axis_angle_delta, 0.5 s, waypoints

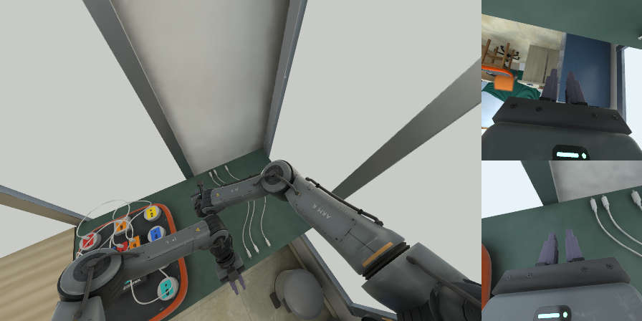R 639 -8 886, 76 0 -65, 0 -100 0, 19. L 189 -9 897, -72 -1 -69, 1 -100 1, 20. Base. Camera 224 -33 1670, 51 -27 -82, -46 -89 0

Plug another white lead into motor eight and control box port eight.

right position: 0.0 0.0 0.0; rotation: 0.96 0.29 -0.06 0.5
left position: 0.0 0.0 0.1; rotation: -0.35 -0.93 0.05 0.1
base: 1.6 -2.3 0.0
